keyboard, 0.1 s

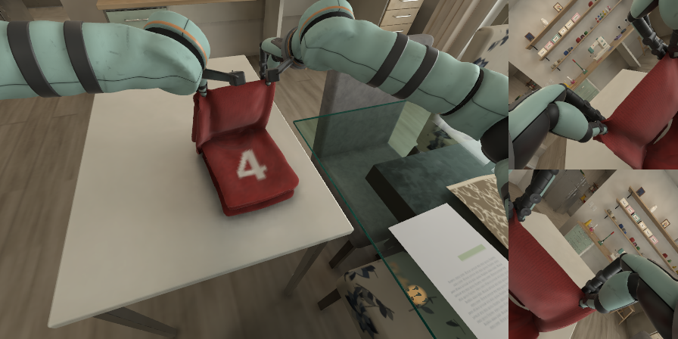R 33 264 486, -13 94 31, -42 -34 84, 1, tips 11 28 105, 18 40 105, 3 43 106. L -100 263 430, 1 94 34, 20 33 -92, 0, tips 14 -31 105, 19 -42 106, 4 -41 105. Base. Head -8 38. Camera 504, 2 77 63, 100 -3 0

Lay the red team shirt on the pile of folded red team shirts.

R> d2 f7 s6 x1 L> d3 f6 s6
